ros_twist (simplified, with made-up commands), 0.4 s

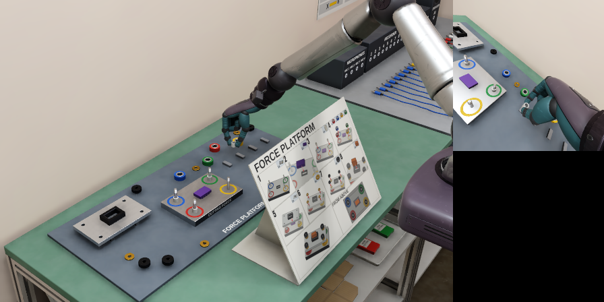R 690 2 103, -5 19 -98, 97 25 0, 2, tips 15 34 124, 16 57 125, 6 45 62, -10 43 56, -22 41 51. Base. Camera -165 1119 951, 52 -67 -53, -78 -62 1

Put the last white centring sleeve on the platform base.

twist: {linear: {x: -0.116, y: 0.179, z: -0.016}, angular: {x: 0.00, y: 0.00, z: 0.74}}
gripper: {position: 0.000}
thumb: {thumb_x: 0.000, thumb_y: 0.000, thumb_z: 0.000}
index: {index_x: 0.000, index_y: 0.000, index_z: 0.000}
middle: {middle_x: 0.000, middle_y: 0.000, middle_z: 0.000}
ring: {ring_x: 0.000, ring_y: 0.000, ring_z: 0.000}
little: {little_x: 0.000, little_y: 0.000, little_z: 0.000}
cmd_vel: {linear: {x: 0.000, y: 0.000}, angular: {z: 0.000}}
